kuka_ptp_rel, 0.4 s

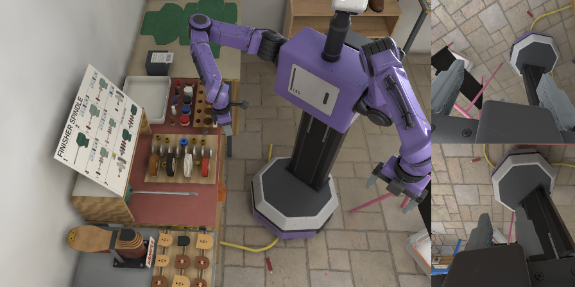R joints 111 64 72 126 77 98 -111, 384 -191 214, -10 13 -99, -63 -78 -4, 31. L joints 162 -16 -48 88 61 -112 -8, 423 413 492, 0 0 -100, 0 -100 0, 94. Torso joints 794. Camera 1018 396 1347, -40 -42 -82, -69 73 -4

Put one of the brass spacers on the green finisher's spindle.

R: PTP_REL {A1 -5.59, A2 8.52, A3 -5.77, A4 -5.15, A5 -2.10, A6 -7.28, A7 0.87}
L: PTP_REL {A1 -0.07, A2 0.05, A3 0.01, A4 -0.08, A5 0.01, A6 0.00, A7 0.02}
